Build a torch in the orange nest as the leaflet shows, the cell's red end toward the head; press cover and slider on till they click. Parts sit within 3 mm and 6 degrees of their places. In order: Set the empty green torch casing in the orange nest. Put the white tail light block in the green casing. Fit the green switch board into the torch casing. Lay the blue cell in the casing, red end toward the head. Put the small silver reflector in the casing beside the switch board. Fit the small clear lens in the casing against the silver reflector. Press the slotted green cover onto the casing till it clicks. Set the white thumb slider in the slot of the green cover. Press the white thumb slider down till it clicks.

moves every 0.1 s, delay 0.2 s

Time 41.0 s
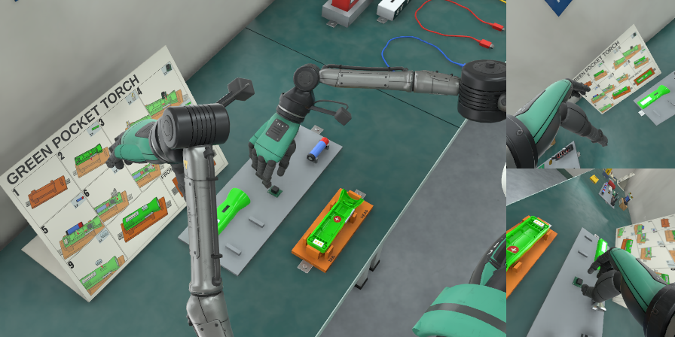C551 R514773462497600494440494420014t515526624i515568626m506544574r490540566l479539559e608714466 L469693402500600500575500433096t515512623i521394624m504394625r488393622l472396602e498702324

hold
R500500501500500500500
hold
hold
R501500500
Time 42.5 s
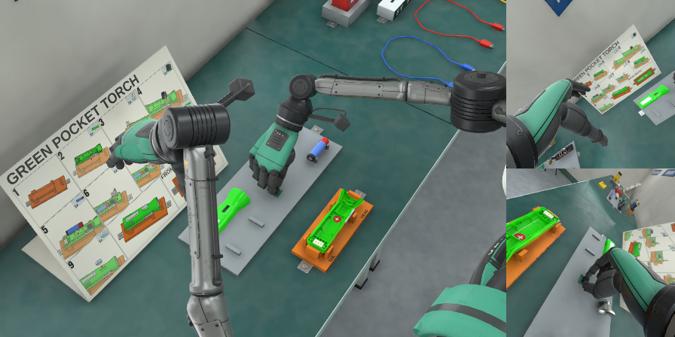C551 R515780461495600493445491417002t515533624i516557626m506544574r490540566l479539559e605717462 L469693402500600500575500433096t515512623i521394624m504394625r488393622l472396602e498702324

R500502500t501507498i501491497m500500497r500500497l501500497
Rt501510497m500500497r500500497
Rt501509498m500500497r500500497l501501497
Rm500500497r500500497
Rt501508498m500500497r500500497l500500498
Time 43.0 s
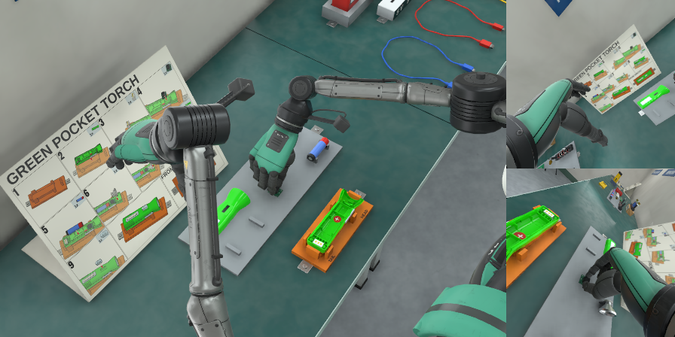C551 R515780461495600493445491417001t515533624i516555626m506544571r490540563l479539556e605718462 L469693402500600500575500433096t515512623i521394624m504394625r488393622l472396602e498702324

R500500500m500500497r500501497l500501498
R500498500m500500497
R500495500t501507498i501493498
R500490500r500501499
R500484499
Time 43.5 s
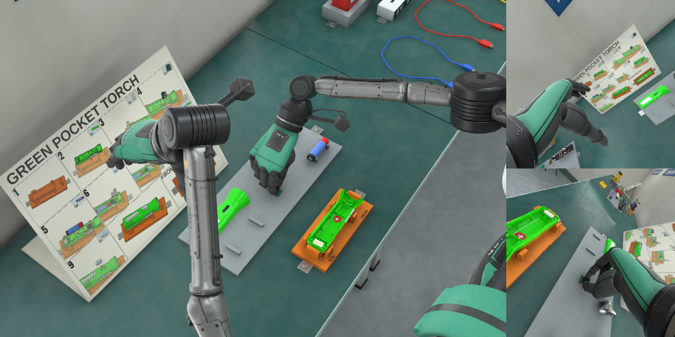C551 R515780461496600493445492417002t515533625i516556626m506544566r490541559l479541553e605718462 L469693402500600500575500433096t515512623i521394624m504394625r488393622l472396602e498702324

R503480498e508491510
R508479496
R519482491
R531486486
R542491481
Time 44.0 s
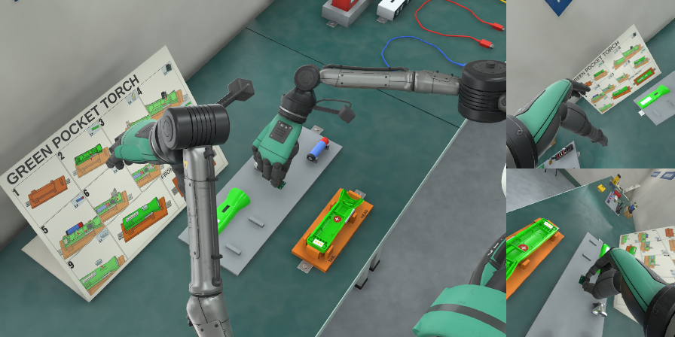C551 R517771460495600493445492417002t515533625i516556626m506544566r490542558l479541553e609714466 L469693402500600500575500433096t515512623i521394624m504394625r488393622l472396602e498702324

R548495478e552499517
R549498478499500500500e550497513
R546500479e546497508
R537501482498501499500e536497504
R525501488
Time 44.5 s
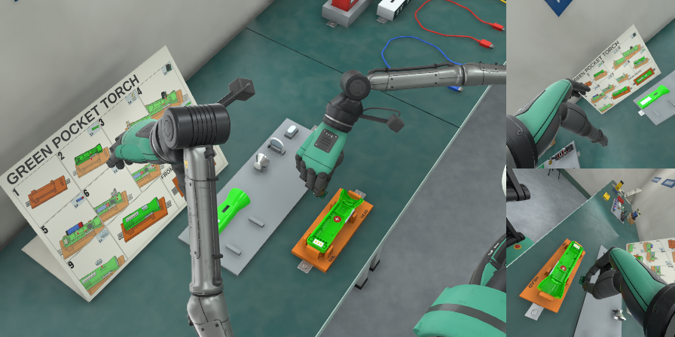C551 R537768451495600494445492417002t515533625i516556626m506544566r490542558l479541553e633714475 L469693402500600500575500433096t515512623i521394624m504394625r488393622l472396602e498702324

R514501494
R505502498
R501502499
R500501500
hold
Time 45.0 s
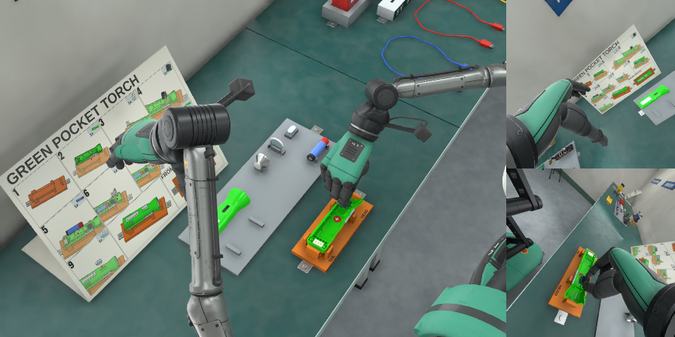C551 R549768445496600493444492418002t515533625i516556626m506544566r490542558l479541553e644713476 L469693402500600500575500433096t515512623i521394624m504394625r488393622l472396602e498702324

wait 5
R500503499501499500500
R500506499
R500508499501499500500
R500508499
R500507499
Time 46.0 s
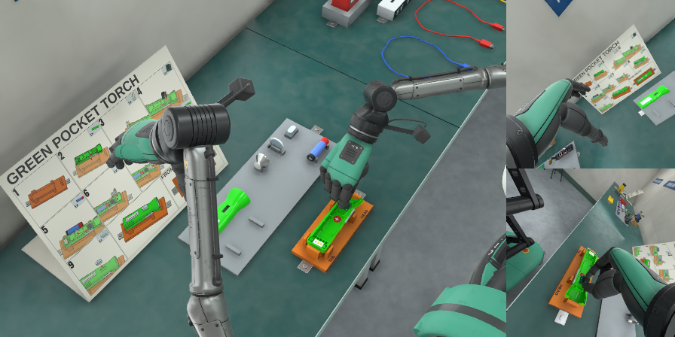C551 R549769445496600494445492417002t515533625i516556626m506544566r490542558l479541553e644713476 L469693402500600500575500433096t515512623i521394624m504394625r488393622l472396602e498702324

R500506500
hold
R500501500
hold
hold
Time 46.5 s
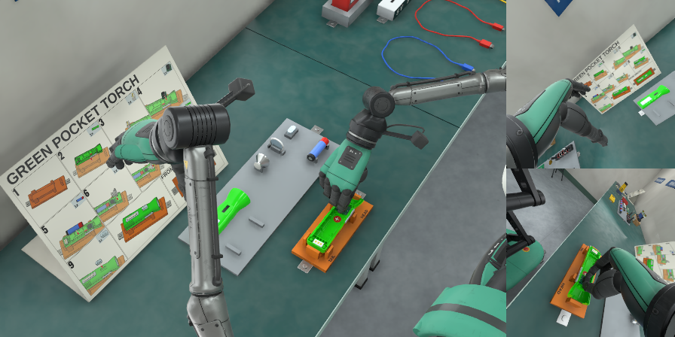C551 R549773445496600494445493417002t515533624i516556626m506544566r490542558l479541553e643715475 L469693402500600500575500433096t515512623i521394624m504394625r488393622l472396602e498702324

R500501499t500504499i500497499
R500501498t500499500i500499500
Ri500501500
Rt500498500i500501500
R500499500t500498500i500502500
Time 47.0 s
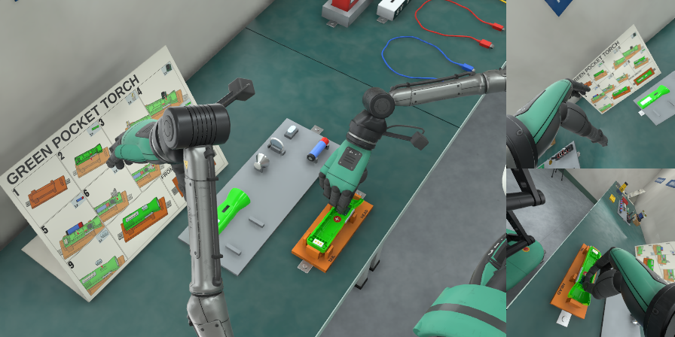C551 R549774444496600494445493417003t515532625i516557626m506544566r490542558l479541553e643715475 L469693402500600500575500433096t515512623i521394624m504394625r488393622l472396602e498702324

R500497500t500497500i499503500
R500494500t500493500i499510499m500500502r500500502l500500502
R500491500t500491500i499513499m500500505r500499504l500498503
R500487500t501494500m500500505r500500504l501498503
R500484500500501500500t501498500m500500505r499500503l501498503
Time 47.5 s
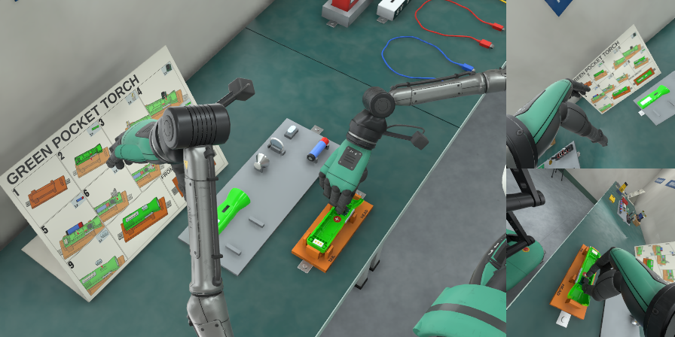C551 R549773444496600494445493417010t515528625i515561626m506544566r490542559l479541554e643715475 L469693402500600500575500433096t515512623i521394624m504394625r488393622l472396602e498702324

R499485504500507500500m500499503l500500502
R498489511500515500500t500501500m500500502r500500502l500500502
R497492521500525500500m500500502r500500502
R496494529500532500500l500500501e521487503
R495496536500535501500r500499501
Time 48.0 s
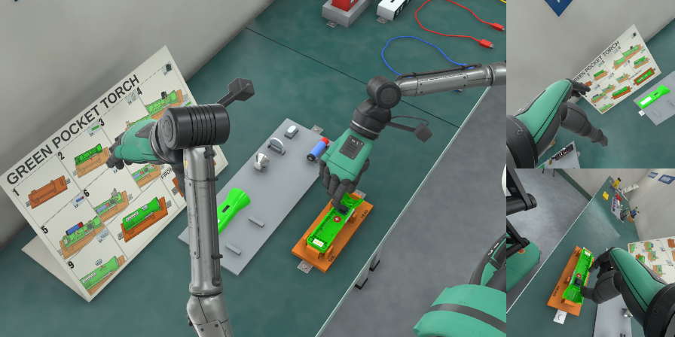C551 R548766446495600495437493423020t515522625i515571625m506543573r490541564l479539558e646712476 L469693402500600500575500433096t515512623i521394624m504394625r488393622l472396602e498702324

R494498539500536501500r500499501
R494500540500536500500
R494501539500536500500
R494505540500536500500
R493509539500536500500
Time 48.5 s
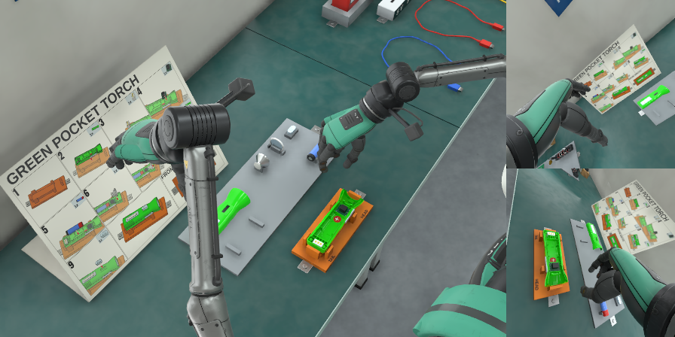C551 R546764465493600498404493475019t515523625i515571625m506543574r490540566l478539559e654707477 L469693402500600500575500433096t515512623i521394624m504394625r488393622l472396602e498702324

R493513537500536500500
R494515534500535499500
R496512525500528499500
R497508515501521500500
R499504507501512500500
